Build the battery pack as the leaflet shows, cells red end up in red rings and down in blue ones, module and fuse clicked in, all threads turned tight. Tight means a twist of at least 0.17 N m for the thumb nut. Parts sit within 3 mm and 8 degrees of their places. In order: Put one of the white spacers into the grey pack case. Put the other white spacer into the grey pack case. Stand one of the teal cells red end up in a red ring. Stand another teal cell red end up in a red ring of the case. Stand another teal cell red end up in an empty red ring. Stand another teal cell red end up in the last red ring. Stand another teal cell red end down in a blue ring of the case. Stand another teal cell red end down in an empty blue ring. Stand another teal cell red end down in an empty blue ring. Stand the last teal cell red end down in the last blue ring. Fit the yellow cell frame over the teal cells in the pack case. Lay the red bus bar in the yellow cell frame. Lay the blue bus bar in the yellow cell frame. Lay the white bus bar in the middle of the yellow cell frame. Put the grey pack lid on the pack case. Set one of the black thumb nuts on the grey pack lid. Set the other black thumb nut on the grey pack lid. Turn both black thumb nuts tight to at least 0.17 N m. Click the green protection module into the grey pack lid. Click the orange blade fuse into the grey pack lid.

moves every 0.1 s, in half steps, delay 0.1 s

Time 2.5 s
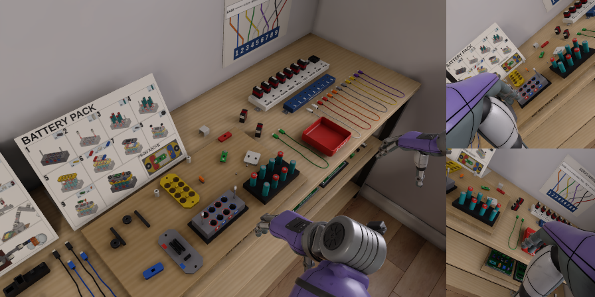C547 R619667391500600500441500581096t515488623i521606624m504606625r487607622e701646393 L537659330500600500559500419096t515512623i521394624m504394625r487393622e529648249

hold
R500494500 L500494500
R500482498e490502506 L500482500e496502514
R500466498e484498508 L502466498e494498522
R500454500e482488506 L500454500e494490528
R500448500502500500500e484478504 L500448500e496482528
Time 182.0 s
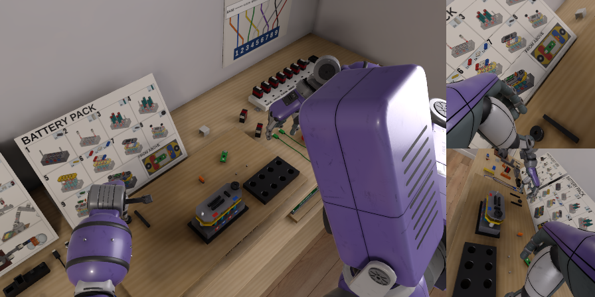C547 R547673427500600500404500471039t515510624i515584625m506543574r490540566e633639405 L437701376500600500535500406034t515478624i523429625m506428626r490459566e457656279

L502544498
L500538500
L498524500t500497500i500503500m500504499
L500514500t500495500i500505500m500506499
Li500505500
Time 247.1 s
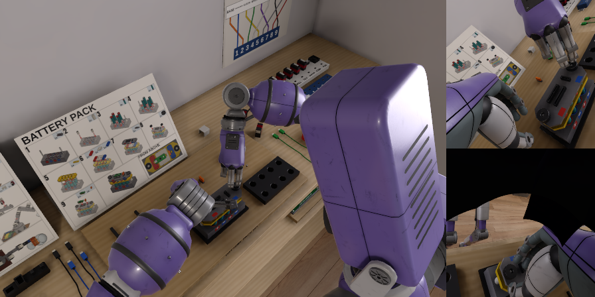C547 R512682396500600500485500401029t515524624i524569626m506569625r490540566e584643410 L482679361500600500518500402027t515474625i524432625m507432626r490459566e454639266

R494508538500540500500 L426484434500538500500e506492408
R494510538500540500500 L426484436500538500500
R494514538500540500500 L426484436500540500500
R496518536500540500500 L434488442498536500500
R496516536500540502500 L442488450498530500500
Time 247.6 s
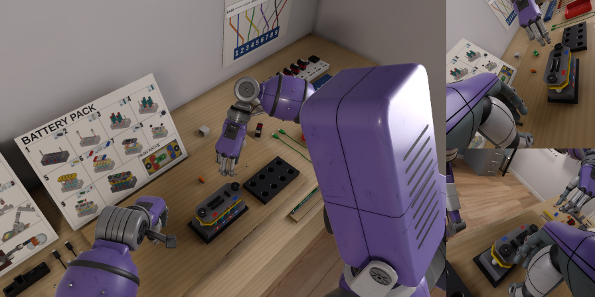C547 R511685406501600500451500413030t515524624i524569626m506569625r490540566e590644411 L463675344500600500484501401027t515474625i524432625m507432626r490459566e456639246

R496516536500540502500 L460492464500522500500
R494516536500540500500 L476496478500516500500
R494516536500540500500 L488498490
R494516536502542500500
R496516536502542500500e522496502 L500500500
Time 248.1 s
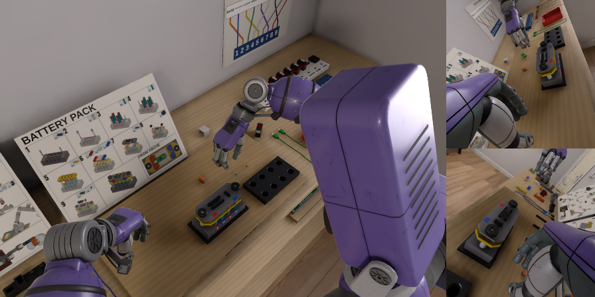C547 R509689415500600499425500433030t515524624i524569626m506569625r490540566e594645412 L456673337500600500470500405027t515474625i524432625m507432626r490459566e457639244

R496516536500540500500
R494516536500540502500
R494516536500540502500
R494516536502540500500
R494516536502540500500
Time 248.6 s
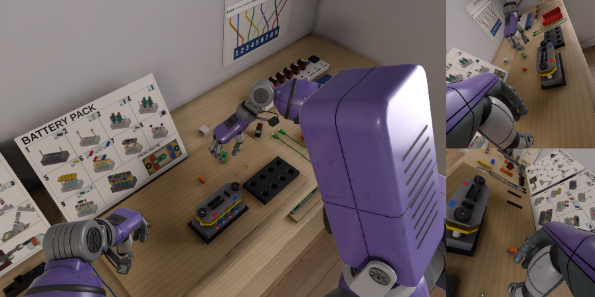C547 R508693424500600499406500465030t515524624i524569626m506569625r490540566e599646412 L456673337500600500470500405027t515474625i524432625m507432626r490459566e457639244

R494514534500540500500
R496514536500540500500
R496514536502538500500e504494500
R496514532502536500500e498492502
R496512526500528500500e498494500
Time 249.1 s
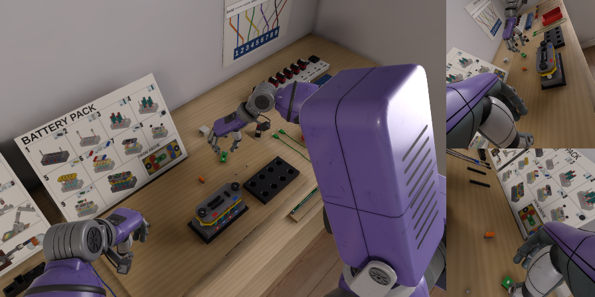C547 R506697434500600500400500503030t515524624i524569626m506569625r490540566e600645412 L456673337500600500470500405027t515474625i524432625m507432626r490459566e457639244

R498510518500520500500
R498502510502510502500
hold
R500500500
hold
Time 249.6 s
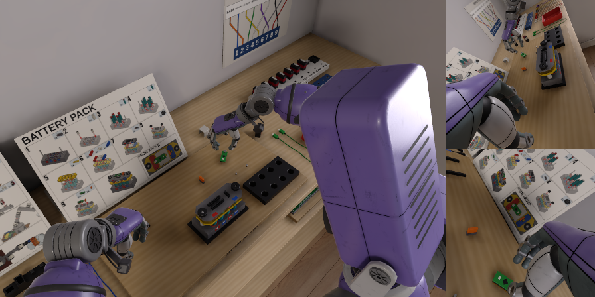C547 R506699438500600500401500516030t515524624i524569626m506569625r490540566e600645412 L456673337500600500470500405027t515474625i524432625m507432626r490459566e457639244

R500504500
R500516500500502500500
R502530500
R502542500500504498500
R502544500
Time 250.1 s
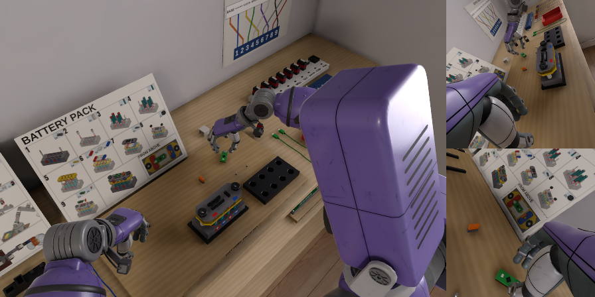C547 R506704438500600500402500517030t515524624i524569626m506569625r490540566e599647412 L456673337500600500470500405027t515474625i524432625m507432626r490459566e457639244

R500536500500502500500
R502526500t500502500i500496500m500497500
R500514500t500505500i500494500m500495500
Ri500494500m500495500
R500502500t500504501i500493500m500495500
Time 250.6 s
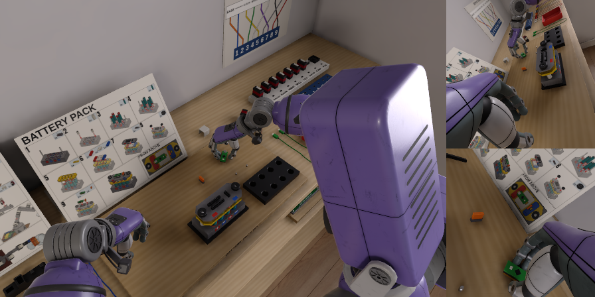C547 R506710438500600500402500518021t515528624i524563626m506565625r490540566e599650411 L456673337500600500470500405027t515474625i524432625m507432626r490459566e457639244

Rt500504501i500494500m500495500
Rt500504500i500493500m500495500
Rt500501499i499498499m500495499
Rt501507498i499496498m500498499
Rt502514497i499494498m500497498r500500498
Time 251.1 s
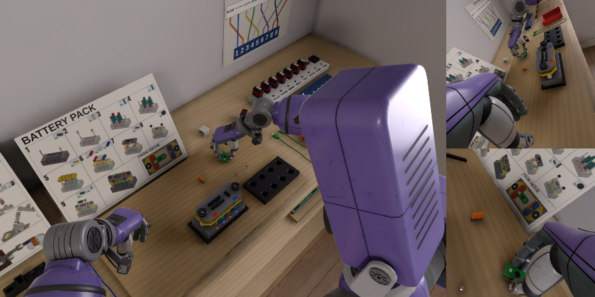C547 R506710438500600500402500518015t514529625i524558626m506560625r490540566e599650411 L456673337500600500470500405027t515474625i524432625m507432626r490459566e457639244

Rt502519494i499492497m500495497r500500497
Rt502519494i498490497m500493497r500500497
Rr500500497
Rt502517495r500500497
R500498500m499492497r500500497
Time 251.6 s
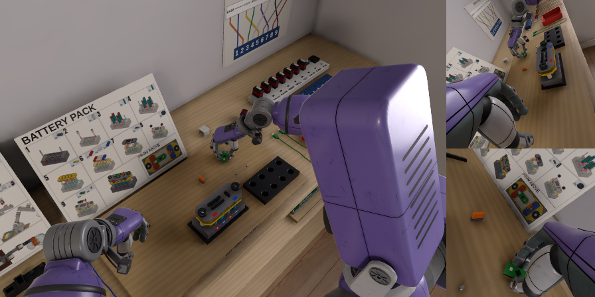C547 R506710438500600500402500518013t514532624i524559626m507561625r490540562e599650411 L456673337500600500470500405027t515474625i524432625m507432626r490459566e457639244

R500490498500494500500
R500480496500486500500r500501497
R498472492500474500500
R498470486500466500500
R496472478498462500500r500501498
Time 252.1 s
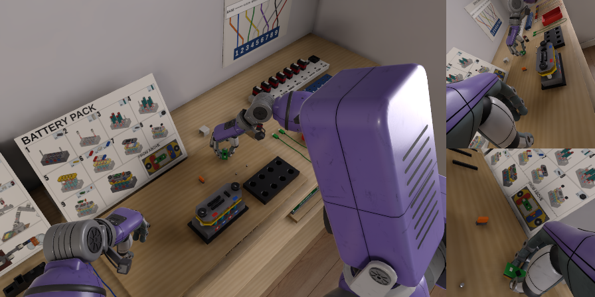C547 R506706436500600500400500505013t514531625i524559626m506560625r490541557e599649411 L456673337500600500470500405027t515474625i524432625m507432626r490459566e457639244

R496474474498462500500
R496476470500460500500e488494500
R498480470500460500500e486494500
R496480470500462500500e480494500
R494482468500462500500e478496500
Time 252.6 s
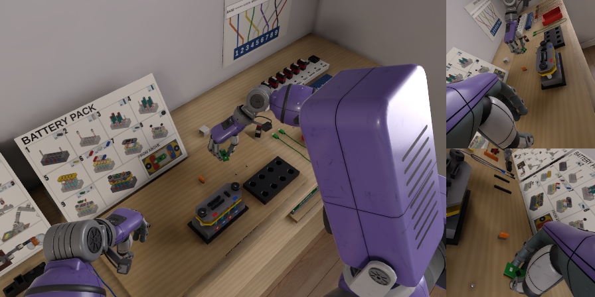C547 R505700429500600500405500470013t514531625i524559626m506560625r490542556e596648411 L456673337500600500470500405027t515474625i524432625m507432626r490459566e457639244

R496484468500462500500
R496486466498460498500
R496482466498460500500
R496484466500462500500
R496486466500462500500
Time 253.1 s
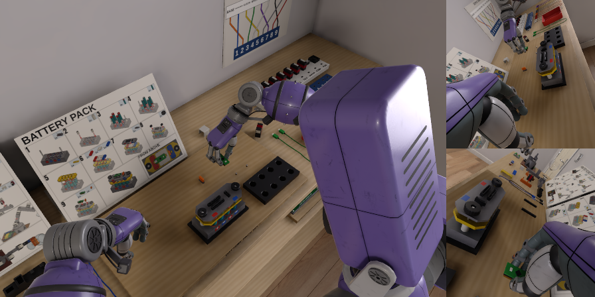C547 R504695420500600500423500436013t514531625i524559626m506560625r490542556e589648411 L456673337500600500470500405027t515474625i524432625m507432626r490459566e457640244

R496486466500460498500
R496486466500460498500
R496484466500460500500
R496484466498462500500e468488494
R496484466498462500500e468488492
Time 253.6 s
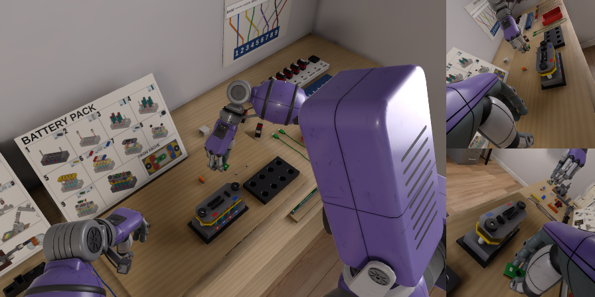C547 R503691411500600500450500414013t514531625i524559626m506560625r490542556e581646409 L456673337500600500470500405027t515474625i524432625m507432626r490459566e457640244

R494484466500460498500e466488488
R496486466500460498500e462488490
R496486466500462500500e468494490
R496486466500462500500e470496488
R496484466500460500500e462490488
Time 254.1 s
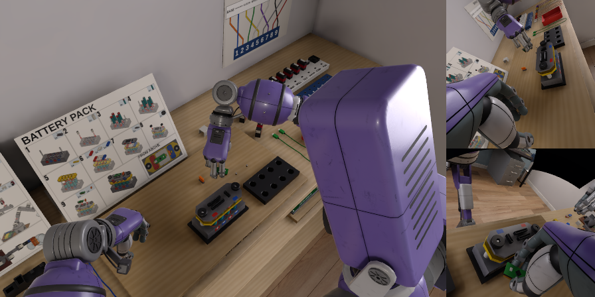C547 R502687403500600500480500402013t514531625i524559626m506560625r490542556e574644407 L456673337500600500470500405027t515474625i524432625m507432626r490459566e457640244

R496486466500462498500
R496484466500462500500
R496484468500462500500
R496486466500462500500 L500500500
R496486466500460498500
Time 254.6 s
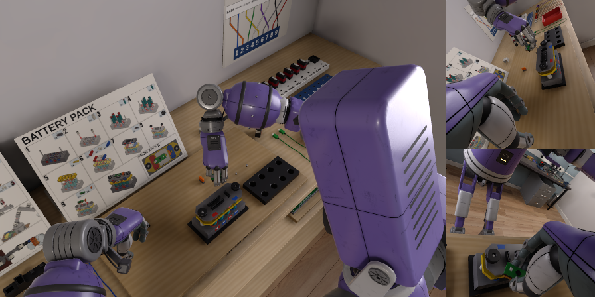C547 R502683394500600500515500401013t514531625i524559626m506560625r490542556e565642404 L456673337500600500470500405027t515474625i524432625m507432626r490459566e457640244

R496486466500460498500e468486480
R494488464500462500500e470472482
R494490464500462500500e474464482
R496494464500462500500e470472482
R496500466498462500500e474478482
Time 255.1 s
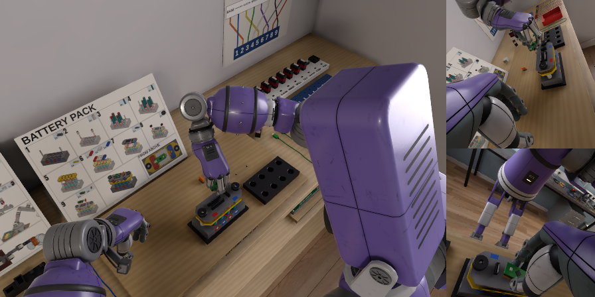C547 R500680384500600500551500414013t514531625i524559626m506560625r490542556e556636398 L456674337500600500470500405027t515474625i524432625m507432626r490459566e457639244

R496510470498464500500e476484482
R498516480500470500500e482496486
R500518490500478500500e486502490
R500520496500488500500
R500518500
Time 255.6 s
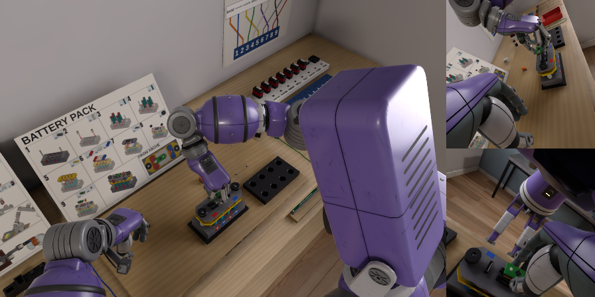C547 R500684379500600499570500428013t514531625i524559626m506560625r490542556e552634395 L456673337500600500470500405027t515474625i524432625m507432626r490459566e457639244

R500512500
hold
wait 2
R500502500502504498500
R502504498502506496500
R502506498502506496500
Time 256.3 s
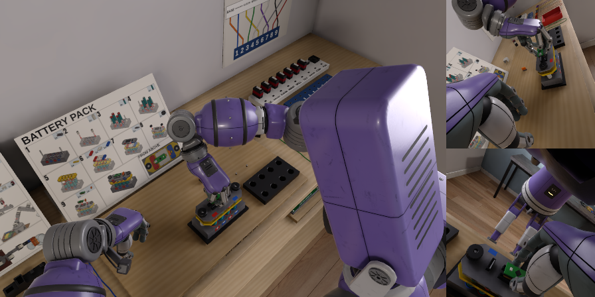C547 R500686379501600500569500427013t514531625i524559626m506560625r490542556e551635395 L456673337500600500470500405027t515474625i524432625m507432626r490459566e457639244

R500506498502506496500
R500504498
R500504498t502513497i498492497m500495498r500501500
Rt501504499i499497499m500498499
R500504500t500499500i500501500m500501500r500499500
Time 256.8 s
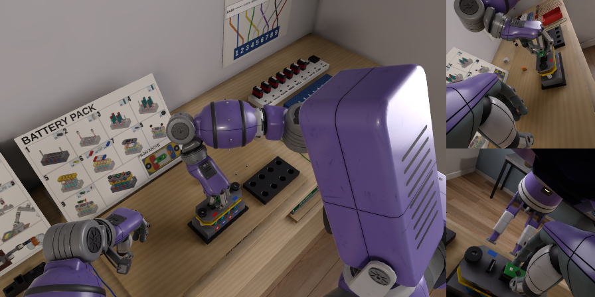C547 R500687379503600501566499425013t514531625i524558626m506560625r490542556e551636395 L456673337500600500470500405027t515474625i524432625m507432626r490459566e457639244

Ri500502500r500499500
Rt500499500i500502500m500502500
Rt500498500i500502500m500503500
Rt500495500i500506500m500505500r500500502
Rt501497500r500499505
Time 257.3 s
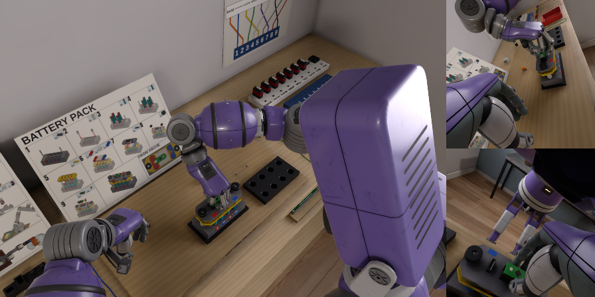C547 R500688379503600501566499425018t514529625i524561626m506563625r490542556e551636395 L456673337500600500470500405027t515474625i524432625m507432626r490459566e457639244

Rt501500500m500502500r500499505
R500498500r500499506
R498492500502500498500t500499499i500503499m500503500r500499505
R498486498506498494500
R494482496512494486500t500498500r500500502e468478472
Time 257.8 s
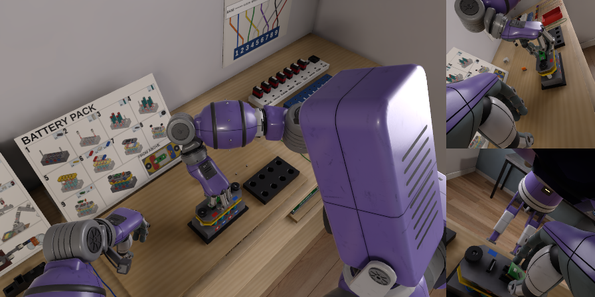C547 R500686379504600502566499425027t515526624i524568625m506568625r490540564e550636394 L456673337500600500470500405027t515474625i524432625m507432626r490459566e457639244

R490482494518492480500e458472458
R490486492516494482500r500500501e458472458
R494492494512496486500e472476466
R498494500e484480480
hold
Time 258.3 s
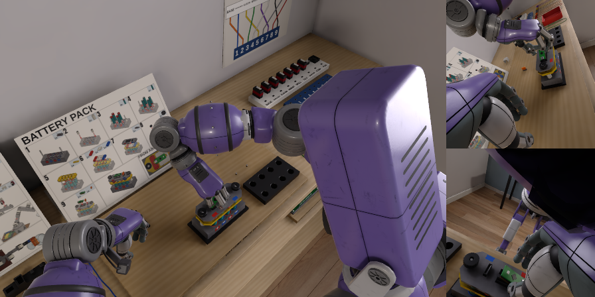C547 R499683378517597515570498429030t515525625i524569625m506570625r490540566e542629385 L456673337500600500470500405027t515474625i524432625m507432626r490459566e457639244

hold
hold
hold
R500508500
R498518500
R500522500
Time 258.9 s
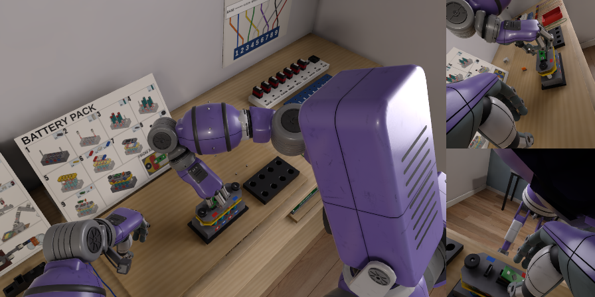C547 R499684378517597515570499429030t515525625i524569625m506570625r490540566e542630385 L456673337500600500470500405027t515474625i524432625m507432626r490459566e457640244

R500518498t500504500i500498500m500497500
R500510500502500500500t500506500i500496500m500495500
R500506500t500506500i500496500m500495500
Rt500505500i500496500m500495500
Rt500505500i500496500m500495500
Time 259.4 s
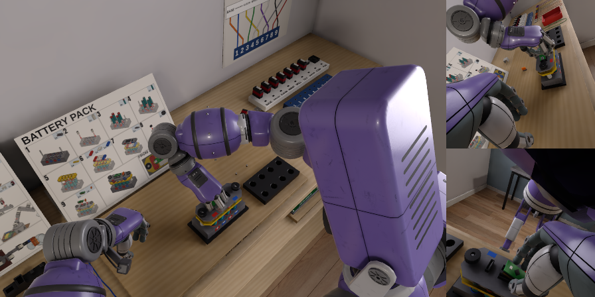C547 R499687378517597516570499429021t515530625i524566625m506565625r490540566e541631385 L456673337500600500470500405027t515474625i524432625m507432626r490459566e457640244

Rt500505500i500496500m500495500
Rt500500499i500495500m500500499
Rt500506498i499499499m500497498
Rt501512496i499497498m500495497r500500498
Rt502518494i499495498m500492497r500500497
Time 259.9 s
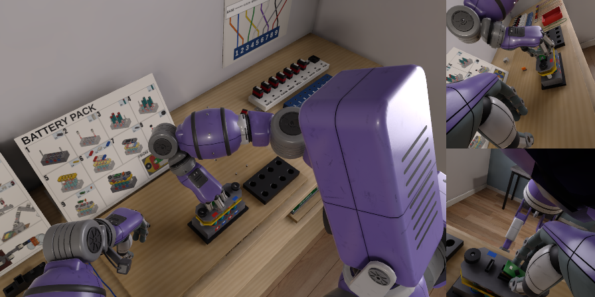C547 R499687378517597516570499429016t515531625i524562625m506562625r490540566e541631385 L456673337500600500470500405027t515474625i524432625m507432626r490459566e457640244

Ri499493498m500492497r500500497
Rr500500497
Rt501515495m499491497r500500497
Rr500500497
Rr500501497
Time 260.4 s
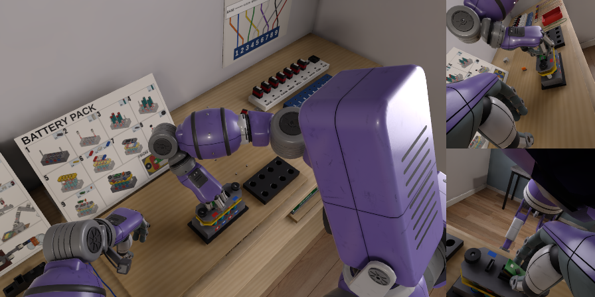C547 R499687378517597516570499429013t515534624i524563625m506562625r490540561e541631385 L456673337500600500470500405027t515474625i524432625m507432626r490459566e457640244

R500494500496500504500
R502486502492500508500r500501497
R506482506486500516500
R508484508480500522500
R506490508482502520500r500501499
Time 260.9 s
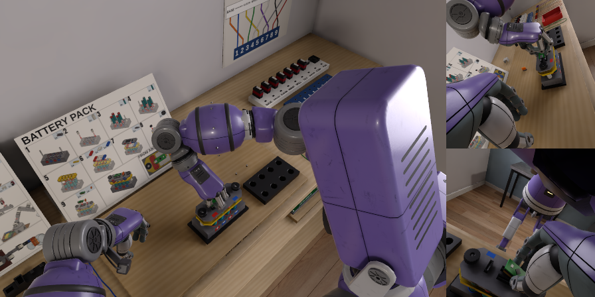C547 R499685378511599510570499429013t515534624i524563625m506562625r490541557e545630388 L456673337500600500470500405027t515474625i524432625m507432626r490459566e457640244

R506496506486502514500e530496524
R502506502492500508500
R500510500
R500510500
hold
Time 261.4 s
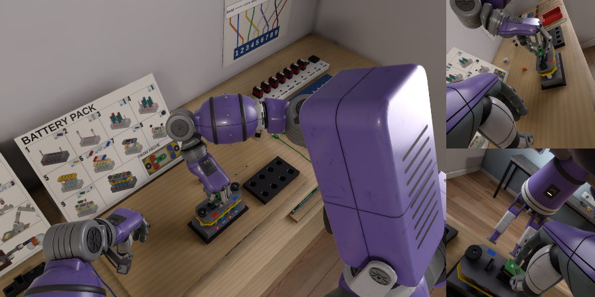C547 R500685379500600500570500428013t515534624i524563625m506562625r490542556e551630394 L456674337500600500470500405027t515474625i524432625m507432626r490459566e457639244

hold
hold
R500502500
R500506500498496502500
R500508500498494504500
R500508500498494504500
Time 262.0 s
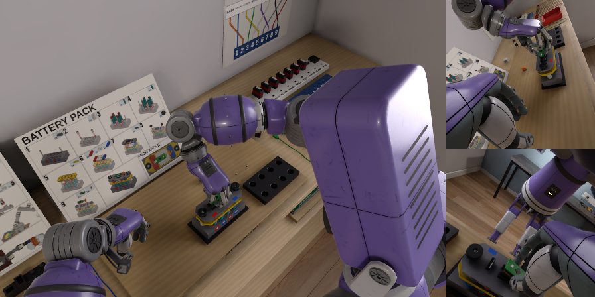C547 R500686379499600499571500430013t515534624i524563625m506562625r490542556e551631394 L456673337500600500470500405027t515474625i524432625m507432626r490459566e457639244

R500506500t500511497i499494499m500493498r500501500
R500504500t500504499i500498499m500498499r500501500
R500502500t500499500i500501500m500501500r500499500
Rt500499500i500502500r500499500
Rt500499500i500502500m500502500
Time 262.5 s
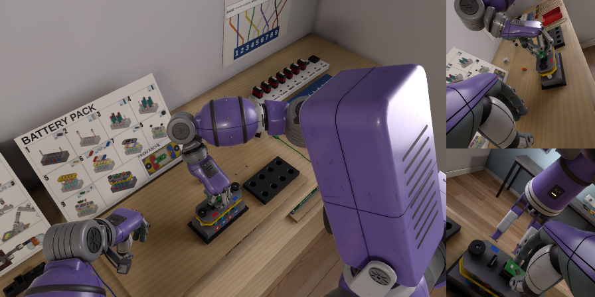C547 R500687379498600498572500431016t515532624i524564625m506563626r490542556e551631394 L456673337500600500470500405027t515474625i524432625m507432626r490459566e457639244

Rt500498500i500503500m500502500
Rm500503500
Rt500497500i500501500r500500502
Ri500499500r500499505
Rt500498500i500499500r500498506
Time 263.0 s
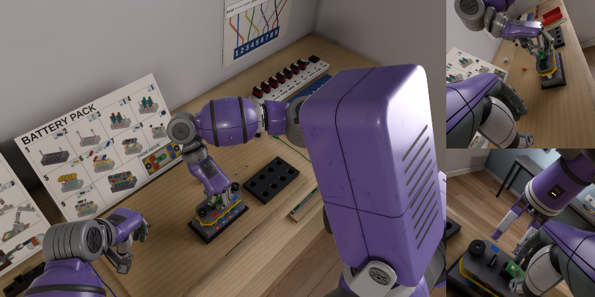C547 R500687379498600498572500431022t515530624i524567625m506566626r490542556e551631394 L456673337500600500470500405027t515474625i524432625m507432626r490459566e457639244

Rr500498506
Rr500499505
R498498500
R498490500496502494500
R498484500494504490500
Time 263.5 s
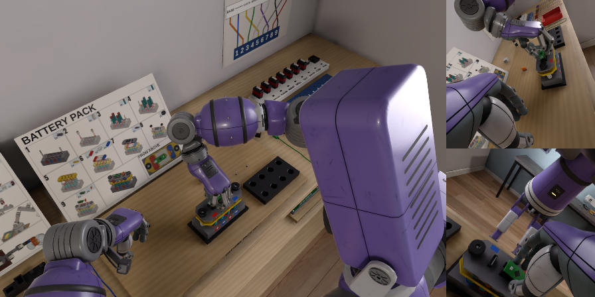C547 R500687379498600498572500431023t515528624i524566625m506567626r490540565e551631394 L456673337500600500470500405027t515474625i524432625m507432626r490459566e457639244

R496484502494504488500
R496488502496504490500r500500501
R498494500496502494500
hold
hold
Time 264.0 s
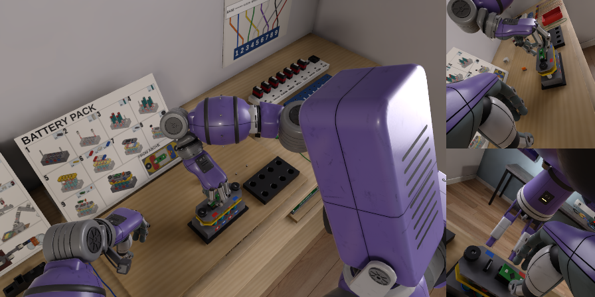C547 R499684379506600493570491429023t515528624i524566625m506567626r490540566e547632391 L456673337500600500470500405027t515474625i524432625m507432626r490459566e457639244

Rt500504500i500497500m500495499
Rt500505500i500496500m500494499
Rt500505500i500496500m500494500
Rt500505500i500496500m500495500
Rt500504500i500496500m500495500
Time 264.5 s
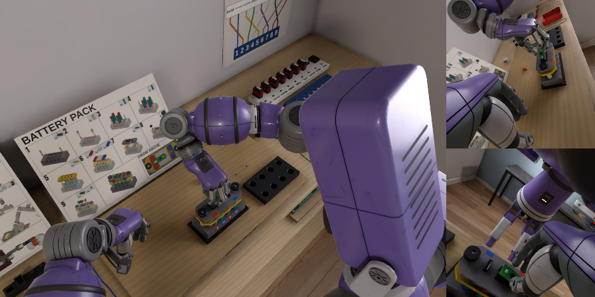C547 R499684379506600493570491429012t515533624i524561625m506560625r490540566e547632391 L456673337500600500470500405027t515474625i524432625m507432626r490459566e457639244

Rt500504500i500496500
Rt500501500i500499500m500499500
Rt501506498i499498499m500497499r500501498
Rt500501500i500498500m500499500r500501500
R500502500t500503499m500499499r500500499
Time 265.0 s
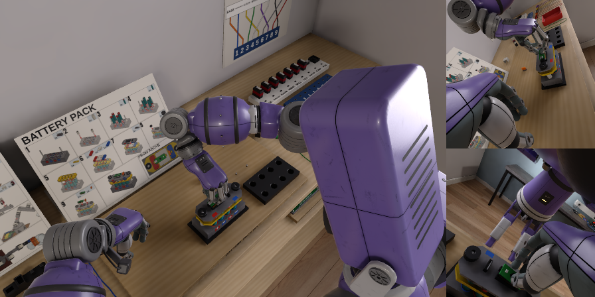C547 R499684379506600493570491429001t515539624i523557625m506555625r490541565e547632391 L456673337500600500470500405027t515474625i524432625m507432626r490459566e457639244

Rt500505498i500497499m500498499r500500498
R500504500t500499500i500500501m500501500r500500501
R500504500t500497501i500500501
R500506500
R500506500
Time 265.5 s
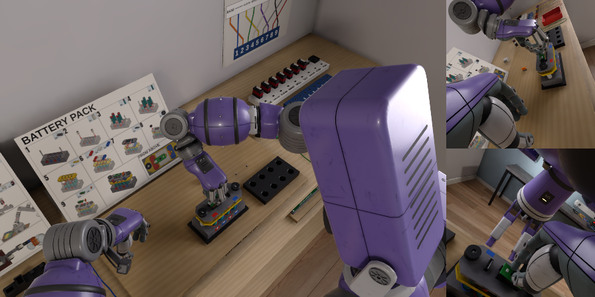C547 R499685379506600493570491429002t515538624i524556626m506556625r490541566e547633391 L456673337500600500470500405027t515474625i524432625m507432626r490459566e457639244

hold
R502506498i500500499
R502508498
R502510500
R500512500
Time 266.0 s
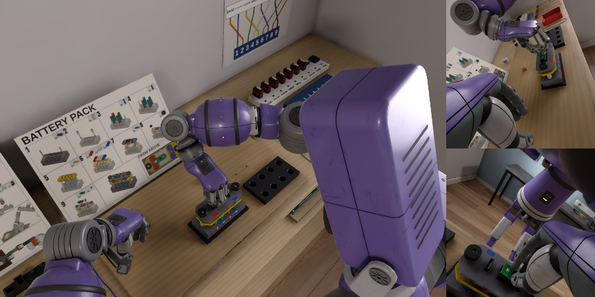C547 R500686379506600493570491429003t515538624i524556625m506556625r490541566e548633391 L456673337500600500470500405027t515474625i524432625m507432626r490459566e457639244

R500516500t500501500
R500520500t500505498i499498499m500498499r500500498
R500522502t501509497i499496498m500496498r500500497
Rt501510497i499495499r500500497
Rr500500497
